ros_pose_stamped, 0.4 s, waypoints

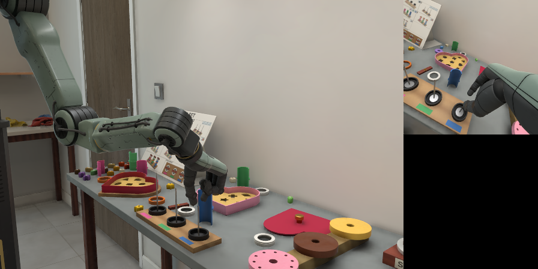R 208 -520 925, 12 23 -97, 95 -30 4, 6, tips 19 38 149, 21 74 151, 8 53 90, -13 49 80. Base. Camera -575 -1049 1262, 82 55 -17, 55 -83 -1
pose: {position: {x: 0.2075, y: -0.5196, z: 0.9255}, orientation: {x: -0.797, y: -0.589, z: -0.117, w: 0.059}}
gripper: {position: 0.0058}
thumb: {thumb_x: 0.0193, thumb_y: 0.0384, thumb_z: 0.1487}
index: {index_x: 0.0212, index_y: 0.0740, index_z: 0.1506}
middle: {middle_x: 0.0082, middle_y: 0.0526, middle_z: 0.0895}
ring: {ring_x: -0.0134, ring_y: 0.0486, ring_z: 0.0796}
base: {forward: 0.0000, left: 0.0000, turn_left: 0.000}

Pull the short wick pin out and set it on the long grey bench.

pose: {position: {x: 0.2078, y: -0.5202, z: 0.8681}, orientation: {x: -0.794, y: -0.592, z: -0.120, w: 0.065}}
gripper: {position: 0.0064}
thumb: {thumb_x: 0.0195, thumb_y: 0.0385, thumb_z: 0.1491}
index: {index_x: 0.0210, index_y: 0.0745, index_z: 0.1507}
middle: {middle_x: 0.0082, middle_y: 0.0526, middle_z: 0.0896}
ring: {ring_x: -0.0134, ring_y: 0.0486, ring_z: 0.0797}
